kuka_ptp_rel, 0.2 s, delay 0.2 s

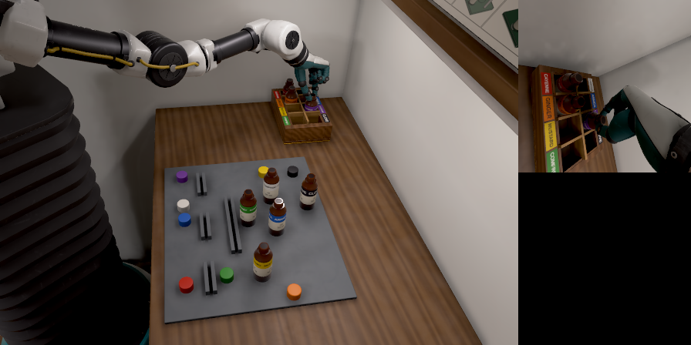R joints 55 4 35 -7 -50 -14, 711 -318 107, 5 -31 -95, 99 14 0, 7, tips 15 29 124, 16 59 126, 6 45 63, -10 42 56, -22 41 51. Torso joints 447. Base. Camera -144 -911 735, 55 50 -67, 70 -72 3

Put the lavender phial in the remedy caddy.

PTP_REL {A1 0.00, A2 -0.02, A3 0.34, A4 0.01, A5 -0.34, A6 -0.03}
GRIP(7.5)
SET_thumb({thumb_x -0.6, thumb_y -11.1, thumb_z 2.8})
SET_index({index_x -1.5, index_y 11.1, index_z 3.7})
